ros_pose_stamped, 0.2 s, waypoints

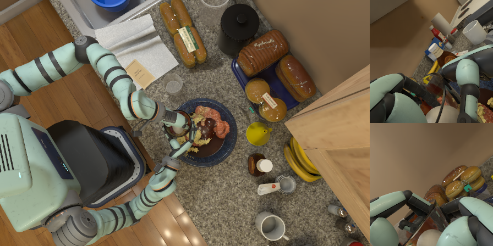R 493 -139 190, 34 94 0, 94 -34 0, 76, tips 12 -10 103, 18 81 106, 3 76 106. L 499 -147 182, 17 -17 -97, -69 68 -24, 29, tips 13 -1 105, 18 -52 106, 5 -33 54. Camera 440 -247 1144, 7 10 -99, 83 -55 0
right_pose: {position: {x: 0.4934, y: -0.1395, z: 0.1900}, orientation: {x: -0.580, y: -0.405, z: -0.578, w: 0.407}}
right_gripper: {position: 0.0762}
right_thumb: {thumb_x: 0.0116, thumb_y: -0.0101, thumb_z: 0.1026}
right_index: {index_x: 0.0178, index_y: 0.0813, index_z: 0.1063}
right_middle: {middle_x: 0.0029, middle_y: 0.0762, middle_z: 0.1063}
left_pose: {position: {x: 0.4995, y: -0.1470, z: 0.1818}, orientation: {x: -0.381, y: 0.917, z: -0.113, w: 0.047}}
left_gripper: {position: 0.0289}
left_thumb: {thumb_x: 0.0134, thumb_y: -0.0012, thumb_z: 0.1053}
left_index: {index_x: 0.0181, index_y: -0.0519, index_z: 0.1056}
left_middle: {middle_x: 0.0047, middle_y: -0.0334, middle_z: 0.0540}

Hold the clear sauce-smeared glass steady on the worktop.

right_pose: {position: {x: 0.4934, y: -0.1396, z: 0.1906}, orientation: {x: -0.581, y: -0.404, z: -0.578, w: 0.407}}
right_gripper: {position: 0.0615}
right_thumb: {thumb_x: 0.0138, thumb_y: -0.0022, thumb_z: 0.1035}
right_index: {index_x: 0.0163, index_y: 0.0670, index_z: 0.1080}
right_middle: {middle_x: 0.0036, middle_y: 0.0654, middle_z: 0.1055}
left_pose: {position: {x: 0.4992, y: -0.1467, z: 0.1819}, orientation: {x: -0.381, y: 0.916, z: -0.114, w: 0.048}}
left_gripper: {position: 0.0326}
left_thumb: {thumb_x: 0.0154, thumb_y: 0.0018, thumb_z: 0.1063}
left_index: {index_x: 0.0165, index_y: -0.0545, index_z: 0.1056}
left_middle: {middle_x: 0.0047, middle_y: -0.0335, middle_z: 0.0539}
